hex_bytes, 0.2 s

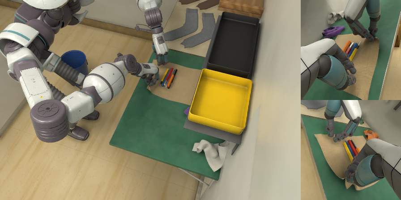R -17 1078 860, 5 100 2, 92 -5 39, 0, tips 18 51 154, 30 61 154, 4 59 153. L 40 1074 1002, 0 100 -2, -45 2 89, 2, tips 20 -47 153, 31 -70 155, 6 -69 154. Base. Camera 1918, -1 83 56, 100 1 0

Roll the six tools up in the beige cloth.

7FA7ED81E800800800FFF80080080080080080080080080081A80080E800800825EA87FC8217FD7FF7D47FF8007DE7FE800800800
